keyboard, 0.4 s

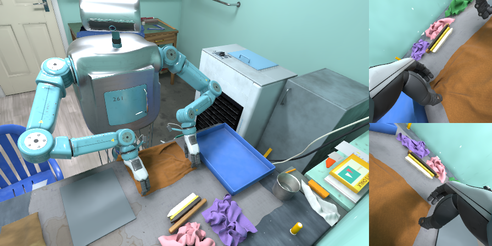R -110 780 515, 1 100 -1, 56 -2 -83, 51, tips 15 14 124, 22 79 125, 4 80 126. L 99 779 662, 2 100 -1, -47 2 88, 50, tips 15 -15 124, 21 -79 126, 4 -79 125. Base. Camera 814, 6 64 77, 100 -9 0

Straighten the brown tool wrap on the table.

R> f16 s1 k1 x1 L> f17 w1 j1
